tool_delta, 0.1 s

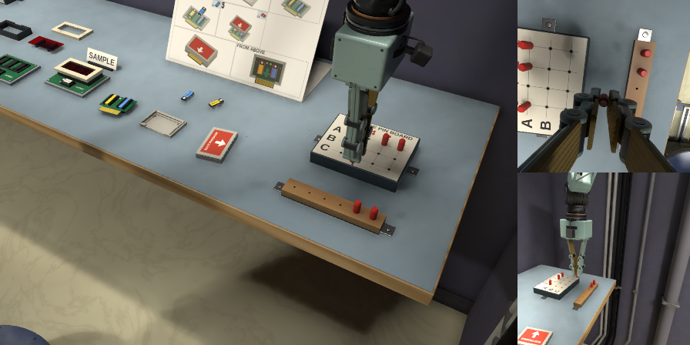R 161 560 630, -1 100 -1, -51 -1 -86, 11. Camera 1514, -2 70 71, 100 3 0

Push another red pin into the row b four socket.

R494448502501500500489
